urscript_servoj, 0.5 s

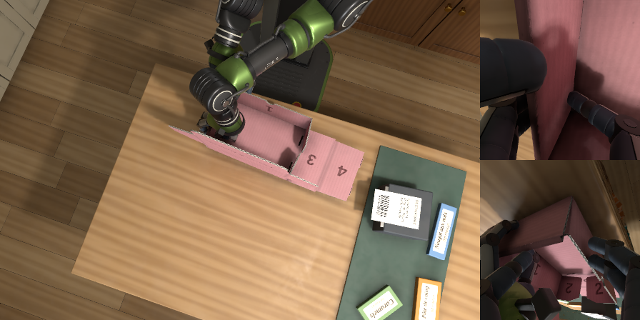R joints -30 -19 122 -38 -58 -103, 453 -63 90, 41 29 -87, -83 52 -22, 65, tips 0 -41 146, 12 40 147, -12 41 147. L joints -34 25 71 -21 -100 -64, 548 -94 31, 6 -35 -94, 14 93 -33, 6, tips 0 16 141, 12 -7 143, -12 -7 143. Torso joints 731. Base. Camera 767 58 933, -18 -6 -98, -31 95 0
servoj([-0.5314, -0.3277, 2.1320, -0.6667, -1.0075, -1.7982]) # right
rq_move(124) # right
set_thumb([0.000, -0.041, 0.146]) # right
set_index([0.012, 0.040, 0.147]) # right
set_middle([-0.012, 0.041, 0.147]) # right
servoj([-0.6002, 0.4318, 1.2384, -0.3672, -1.7372, -1.1106]) # left
rq_move(242) # left
set_thumb([0.000, 0.016, 0.141]) # left
set_index([0.012, -0.007, 0.143]) # left
set_middle([-0.012, -0.007, 0.143]) # left
set_torso([0.731])
set_base([0.000, 0.000, 0.0000])

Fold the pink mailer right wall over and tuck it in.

servoj([-0.4377, -0.3411, 2.1398, -0.5766, -0.9339, -1.9136]) # right
set_thumb([0.000, -0.042, 0.146]) # right
set_index([0.012, 0.041, 0.147]) # right
set_middle([-0.012, 0.040, 0.147]) # right
servoj([-0.6149, 0.4749, 1.1710, -0.3594, -1.7333, -1.0470]) # left
rq_move(255) # left
set_thumb([0.000, 0.001, 0.136]) # left
set_index([0.012, 0.008, 0.138]) # left
set_middle([-0.012, 0.006, 0.138]) # left
set_base([0.000, 0.000, 0.0001])
